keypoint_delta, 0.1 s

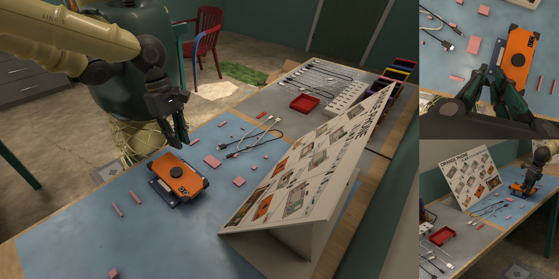R -94 397 443, 23 94 -24, -71 -1 -70, 17. Base. Camera 480, -1 67 74, 100 1 0

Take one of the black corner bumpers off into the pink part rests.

R529520518496500495506501505 B500500500
